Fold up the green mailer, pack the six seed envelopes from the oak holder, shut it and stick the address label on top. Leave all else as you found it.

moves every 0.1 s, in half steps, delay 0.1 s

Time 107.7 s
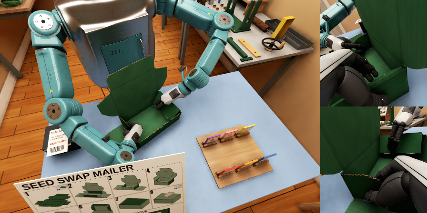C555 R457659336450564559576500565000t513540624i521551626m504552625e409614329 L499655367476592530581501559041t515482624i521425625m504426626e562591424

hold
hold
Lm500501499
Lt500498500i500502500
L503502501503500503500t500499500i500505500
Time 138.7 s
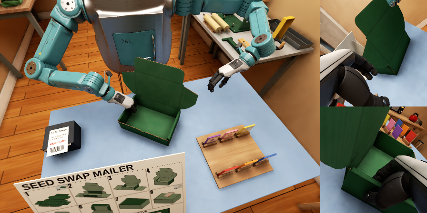C555 R461656363512597520584501446003t516536624i522554625m504555626e365618385 L556624366477597488585526546051t515486624i521421625m504420625e597575450

R543500533499558498500
R545500526500556500500
R543500518500550500500
R541498512500546500500
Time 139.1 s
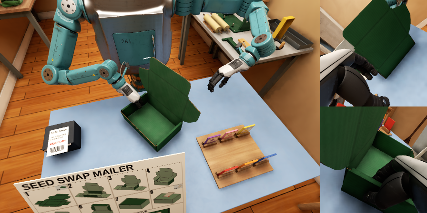C555 R470656369520597514556500417003t515536624i522554625m504555626e376630390 L556624366477597488585525546051t515486624i521421625m504420625e597575450

R537500510500540500500
R532500508500532500500t503526489i498485493m501490495
R517500503500518500500t501509497i499495498m500497499
Rt500499500i501500500m500501500
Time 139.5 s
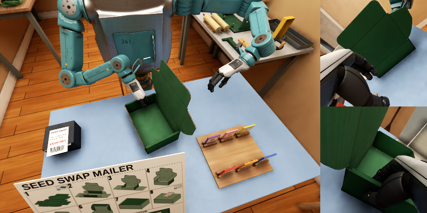C555 R477656370523597509536500407004t515536624i520554625m504555626e388636392 L556624366477597488585526546051t515486624i521421625m504420625e597575450

R500500500t500499500i501501500
Rt500499500i501502500m500502500
Rt500499500i500502500m500502500
Rt500498500i500503500m500503500
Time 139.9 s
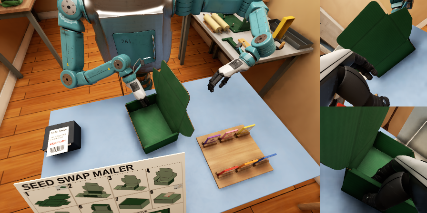C555 R477656370523597509536500407009t515533625i522557625m504558626e388636392 L556624366477597488585526546051t515486624i521421625m504420625e597575450

hold
Ri500501500
Rt500501500i500501500
Rt500499500i500503500m500503500
Rt500496500i499507500m500506499
